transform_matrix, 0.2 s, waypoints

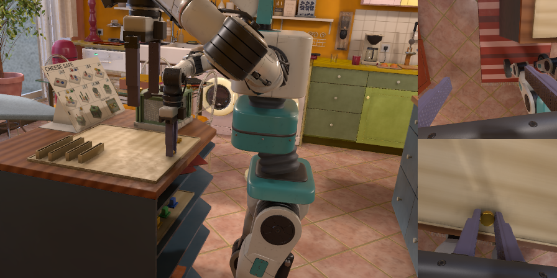R 348 -30 885, 0 1 -100, -7 -100 -1, 24. L 310 370 1170, 0 0 -100, 0 -100 0, 128. Base. Camera 38 1182 1356, 14 -94 -32, -98 -16 5
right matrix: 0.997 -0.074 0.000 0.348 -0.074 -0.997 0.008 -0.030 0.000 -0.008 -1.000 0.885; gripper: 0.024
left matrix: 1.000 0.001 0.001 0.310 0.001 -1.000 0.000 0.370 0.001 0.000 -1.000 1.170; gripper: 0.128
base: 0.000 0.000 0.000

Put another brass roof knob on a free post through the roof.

right matrix: 0.997 -0.075 0.000 0.348 -0.075 -0.997 0.009 -0.030 0.000 -0.009 -1.000 0.893; gripper: 0.015
